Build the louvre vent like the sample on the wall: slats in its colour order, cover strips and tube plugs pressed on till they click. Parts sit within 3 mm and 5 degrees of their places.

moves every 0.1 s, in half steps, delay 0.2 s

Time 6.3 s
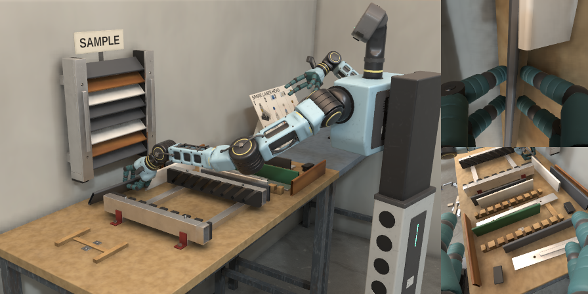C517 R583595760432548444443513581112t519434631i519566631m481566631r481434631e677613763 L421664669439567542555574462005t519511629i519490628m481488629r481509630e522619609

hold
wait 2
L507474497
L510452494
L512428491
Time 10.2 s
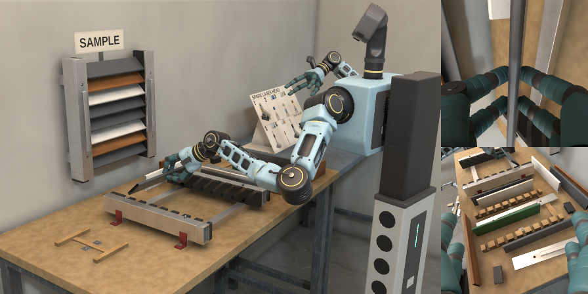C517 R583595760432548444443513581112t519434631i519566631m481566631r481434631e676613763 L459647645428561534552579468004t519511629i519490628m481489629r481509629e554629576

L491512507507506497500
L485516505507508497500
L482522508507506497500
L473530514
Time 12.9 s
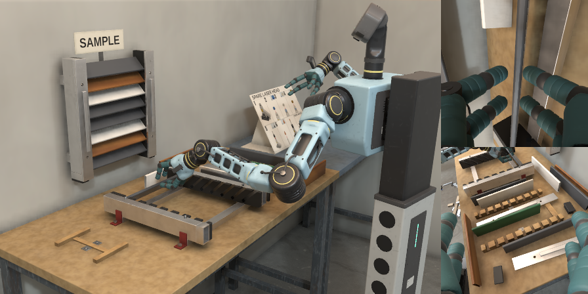C517 R583595759432548444443513581112t519434631i519566631m481566631r481434631e676613763 L456651648432561541552579468016t519516629i519485629m481484629r481515630e551628577

L570468563494548499500t500503501
L566476572494552499500t500503501r500502500
L564480576494552499500i500498501m500498501
L565482574493554500500
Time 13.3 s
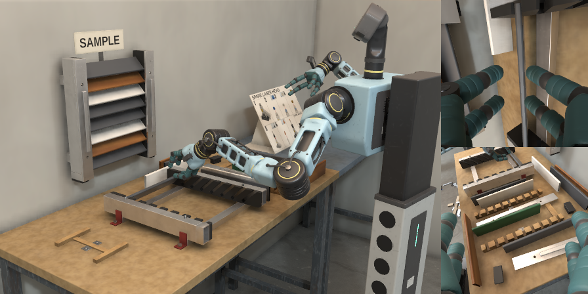C517 R583595760432548444443513581112t519434631i519566631m481566631r481434631e676613763 L467645656443563552544577455023t519520630i519481631m481480630r481520631e551622572

L567484570493554503500r500501500
L569486567492554505500
L570486563494554506500
L570488558493554508500
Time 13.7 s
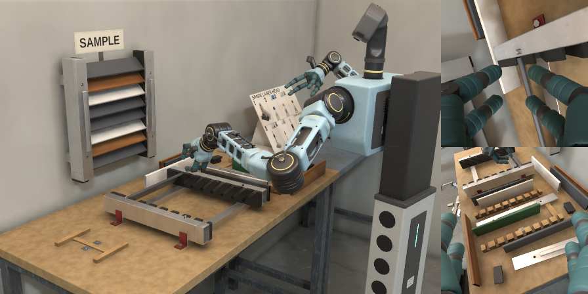C517 R583595760432548444443513581112t519434631i519566631m481566631r481434631e676613763 L478643668459565564528576441025t519521631i519480631m481479631r481521631e546618572

L570490554495554509500
L573490550496552511500
L574492548496552511500
L573492546495552513500
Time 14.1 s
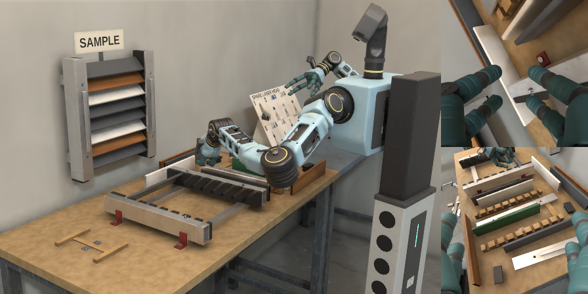C517 R583595760432548444443513581112t519434631i519566631m481566631r481434631e677613763 L489641677475566571507574433025t519521631i519480631m481479631r481521631e542614572

L574492544495552513500
L575492542496550514500
L574492540495550516500e465464512
L575494538497550517500e464460513
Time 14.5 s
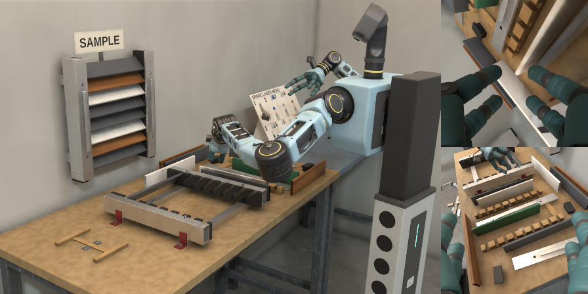C517 R583595760432548444443513581112t519434631i519566631m481566631r481434631e677613763 L500640684490567574483572432025t519521631i519480631m481479631r481521631e537610574

L575494535496550519500
L576496533496550519500
L576496533496550519500
L576496529496548519500
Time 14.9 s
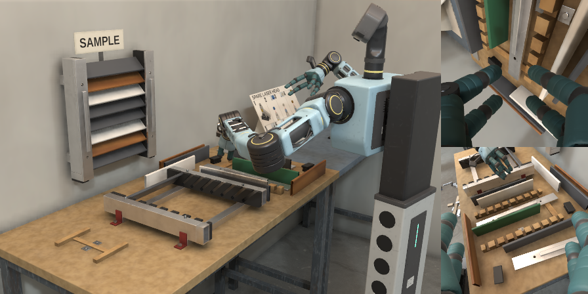C517 R583595760432548444443513581112t519434631i519566631m481566631r481434631e676613763 L512639690503568573458567439025t519521631i519480631m481479631r481521631e532604576

L577496527498548520500
L578496525497548521500
L578498525497548521500
L581498525496548523500
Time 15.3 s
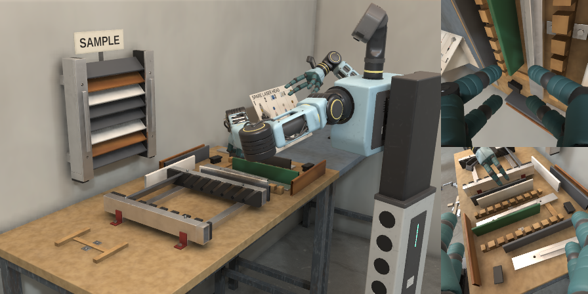C517 R583595760432548444443513581112t519434631i519566631m481566631r481434631e676613763 L524639695514571569437560451025t519521631i519480631m481479631r481521631e527601581

L581498525496548523500
L582498523496548523500
L582498523496548523500
L583498521495546525500
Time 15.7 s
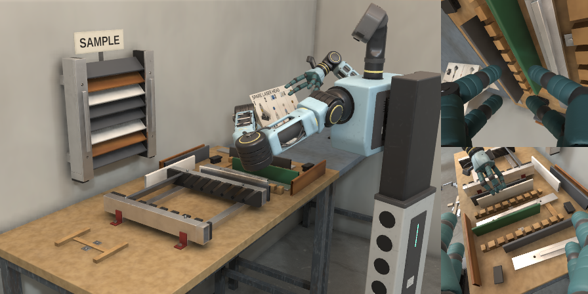C517 R583595760432548444443513581112t519434631i519566631m481566631r481434631e676613763 L537639699522575563419550469025t519521631i519480631m481479631r481521631e525610589

L584498520496546526500
L585500518496546526500
L586500516495546525500
L588502513495546525500
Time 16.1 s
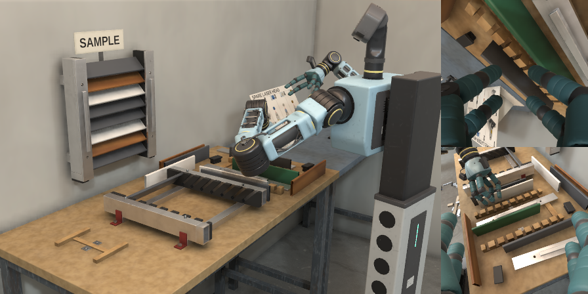C517 R583595760432548444443513581112t519434631i519566631m481566631r481434631e676613763 L550639702527579555408538490025t519521631i519480631m481479631r481521631e524617599

L588502513495546525500
L590502509494546526500
L592502510494544526500
L593502509494544526500
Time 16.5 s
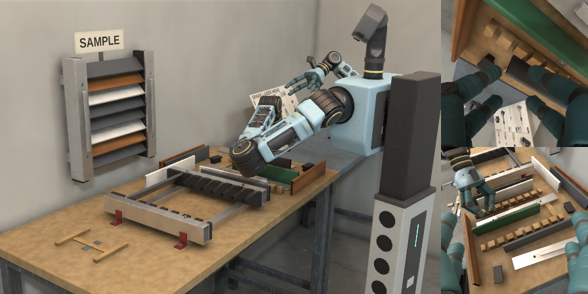C517 R583595760432548444443513581112t519434631i519566631m481566631r481434631e676613763 L564640704528585545404525512025t519521631i519480631m481479631r481521631e523622613

L594504507494544526500
L592504506493544528500
L595504505493544528500
L589504504494542526500
